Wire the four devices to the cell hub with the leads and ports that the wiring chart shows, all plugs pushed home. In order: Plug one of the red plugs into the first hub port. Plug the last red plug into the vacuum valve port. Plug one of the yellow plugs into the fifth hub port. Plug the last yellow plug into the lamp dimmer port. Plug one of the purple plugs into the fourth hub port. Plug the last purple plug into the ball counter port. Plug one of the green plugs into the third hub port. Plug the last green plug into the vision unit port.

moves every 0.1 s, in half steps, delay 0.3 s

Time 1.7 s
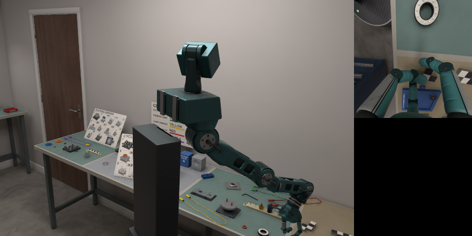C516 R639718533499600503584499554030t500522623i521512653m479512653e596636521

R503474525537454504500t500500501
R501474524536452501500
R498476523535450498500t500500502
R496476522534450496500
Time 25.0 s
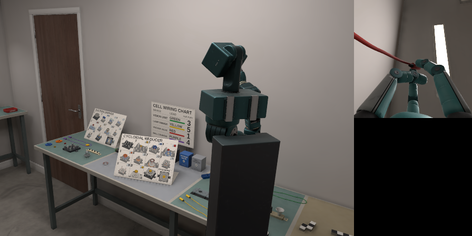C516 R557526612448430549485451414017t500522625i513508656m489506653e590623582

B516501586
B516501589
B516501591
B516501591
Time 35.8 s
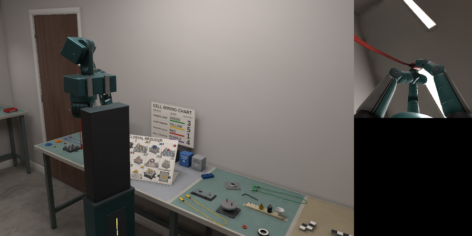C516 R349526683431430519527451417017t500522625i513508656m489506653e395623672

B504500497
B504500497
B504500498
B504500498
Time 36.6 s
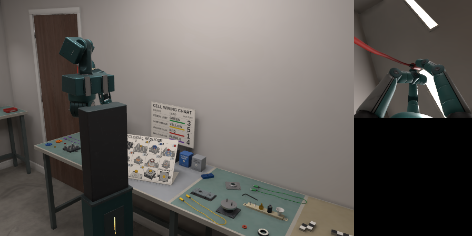C516 R348526687432430520526451417017t500522625i513508656m489506653e394623675

hold
B502500499
hold
hold
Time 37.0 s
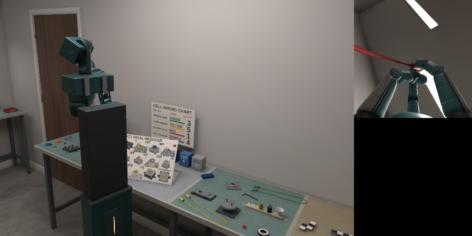C516 R348526687432430520526451417017t500522625i513508656m489506653e394623676

hold
B503500498
B509500495
B517499490
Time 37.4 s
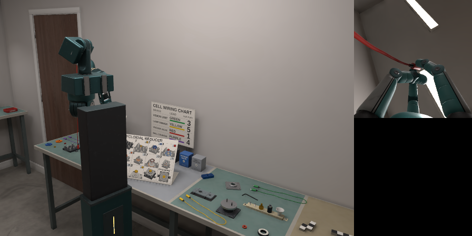C516 R347526688432430520526451417017t500522625i513508656m489506653e394623676

B525499486
B533499482
B541499479
R496502505 B548499474
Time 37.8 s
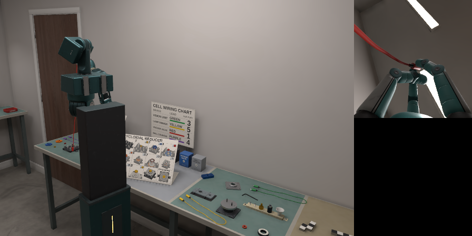C516 R348526691432430521524452416017t500522624i513508656m489506653e392623680

B554498470
B560498466
B564498464
B568497462
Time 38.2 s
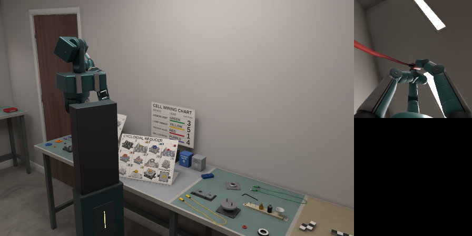C516 R342526708434430526518451415017t500522625i513508656m489506653e386623695

B571497459
B573497460
B573497460
B572497460
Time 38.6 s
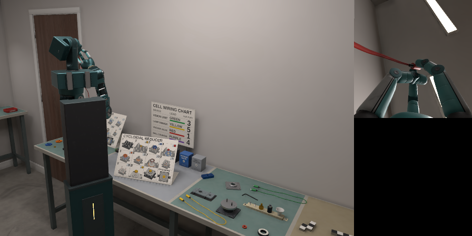C516 R338526734437430533508451413017t500522625i513508656m489506653e379623717

B571497461
B569497462
B565497463
B560498467
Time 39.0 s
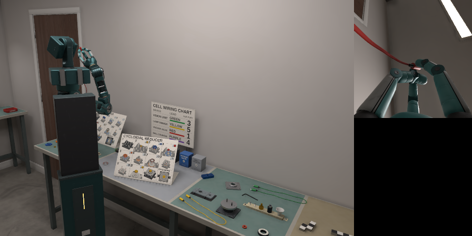C516 R335526764441430541498451413017t500522625i513508656m489506653e375623741

B555498470
B549498473
B543499476
B536499482
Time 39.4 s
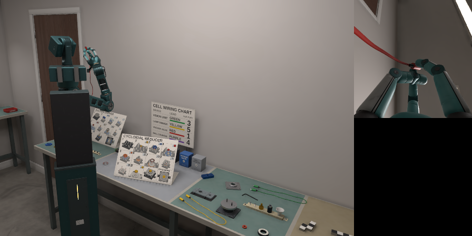C516 R337527790446430547489451414017t500522625i513508656m489506653e374623761

B528499485
B519499489
B510499495
hold
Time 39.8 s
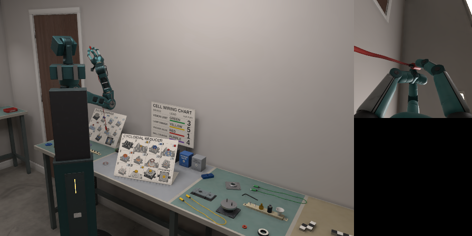C516 R339527806450430550482451415017t500522625i513508656m489506653e374623774

hold
hold
hold
hold
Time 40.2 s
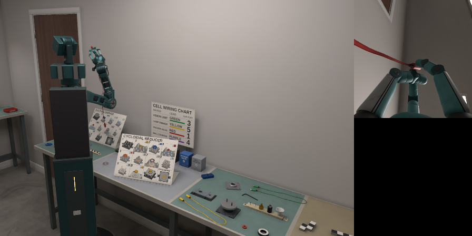C516 R339527810450430551482451415017t500522625i513508656m489506653e374623776

hold
hold
R499498497
hold
